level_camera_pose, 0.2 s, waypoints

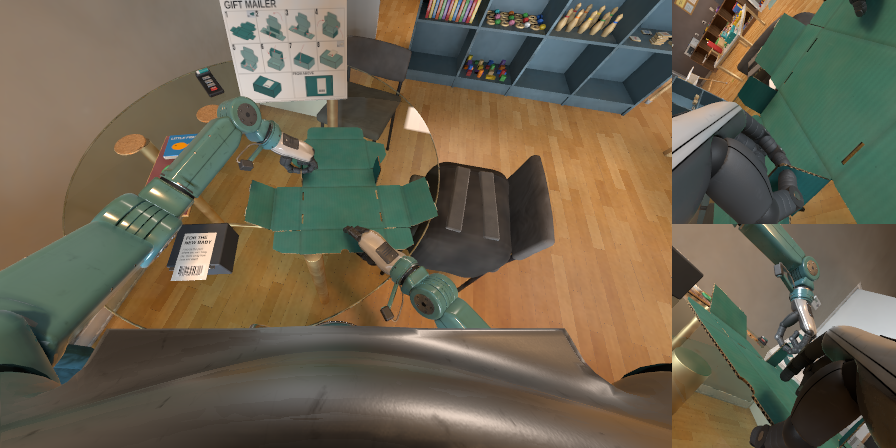R 45 527 230, -41 77 49, -49 -64 59, 37, tips 15 11 124, 16 82 125, 6 44 75. L -95 497 434, -1 99 15, -100 0 -7, 0, tips 18 -37 106, 19 -51 107, 7 -45 63. Base. Head 0 62. Camera 564, 0 88 47, 100 0 0
R511632308459577549451436559037t500500500i500500500m500500500 L476624359499599515400500493000t500500500i500500500m500500500 B500500500 E500500

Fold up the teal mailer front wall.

R511632308459577549451436559036t499500500m500501500 L475629358499599511400500493000t502487493i503511491 E500498
